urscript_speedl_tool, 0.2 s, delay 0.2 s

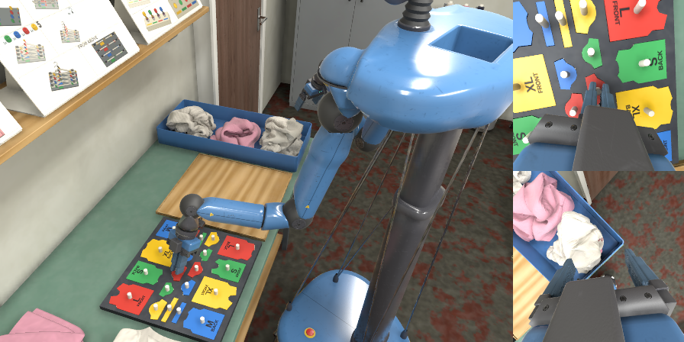R 238 878 1603, -26 91 34, 80 0 60, 94. L -225 1066 854, -24 92 -31, -79 0 61, 11. Base. Camera 1105, 2 62 79, 100 -2 0

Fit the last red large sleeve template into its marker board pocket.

speedl(in_tool([0.000, 0.000, 0.000, 0.00, 0.00, 0.00]), a=5) # right
rq_move(0) # right
speedl(in_tool([0.000, 0.000, 0.000, 0.00, 0.00, 0.00]), a=5) # left
rq_move(179) # left
set_base([0.000, 0.000, 0.00])
